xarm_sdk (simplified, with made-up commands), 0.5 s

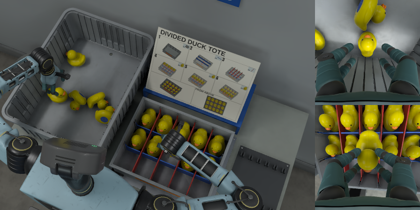R 377 -150 168, 24 10 -97, 1 -99 -10, 26, tips 19 -20 131, 19 22 131, -19 22 131, -19 -20 131. L 447 421 126, 0 0 -100, -99 -14 0, 56, tips 18 36 131, 19 -36 131, -19 -35 131, -19 35 131. Base. Camera -112 -323 1699, 37 18 -91, 40 -92 -1
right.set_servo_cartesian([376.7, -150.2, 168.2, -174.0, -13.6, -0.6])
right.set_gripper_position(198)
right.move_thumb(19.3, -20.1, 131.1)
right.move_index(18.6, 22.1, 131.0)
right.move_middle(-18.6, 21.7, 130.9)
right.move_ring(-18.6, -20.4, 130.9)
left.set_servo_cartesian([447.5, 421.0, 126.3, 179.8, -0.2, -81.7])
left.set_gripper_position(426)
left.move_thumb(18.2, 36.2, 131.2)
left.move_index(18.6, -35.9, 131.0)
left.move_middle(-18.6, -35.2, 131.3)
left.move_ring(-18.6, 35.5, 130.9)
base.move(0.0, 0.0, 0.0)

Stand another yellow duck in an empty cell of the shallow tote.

right.set_servo_cartesian([376.8, -149.0, 128.9, -174.8, -13.8, -0.2])
right.set_gripper_position(83)
right.move_thumb(18.5, -10.6, 128.7)
right.move_index(18.6, 7.1, 125.9)
right.move_middle(-18.6, 7.4, 126.7)
right.move_ring(-18.6, -8.1, 126.8)
left.set_servo_cartesian([447.3, 421.4, 123.5, 179.9, -0.2, -81.8])
left.set_gripper_position(346)
left.move_thumb(18.2, 29.8, 130.7)
left.move_index(18.6, -29.0, 130.5)
left.move_middle(-18.6, -28.9, 130.7)
left.move_ring(-18.6, 28.7, 130.4)
base.move(0.2, 0.1, 0.0)
